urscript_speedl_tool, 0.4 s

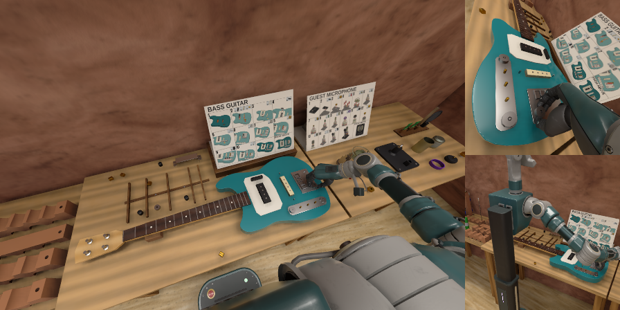R 367 697 358, 0 100 0, -92 0 39, 17, tips 15 33 123, 24 66 125, 7 64 125, -10 40 63, -21 39 57. Base. Head -17 53. Camera 770, 0 80 60, 100 0 0

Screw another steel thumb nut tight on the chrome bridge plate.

speedl(in_tool([-0.001, -0.004, -0.003, 0.00, -0.01, 1.46]), a=5)
rq_move(253)
set_thumb([0.000, 0.000, 0.000])
set_index([0.000, 0.000, 0.000])
set_middle([0.000, 0.000, 0.000])
set_ring([0.000, 0.000, -0.011])
set_little([0.002, 0.000, -0.004])
set_base([0.000, 0.000, 0.000])
set_head([0.00, 0.00])
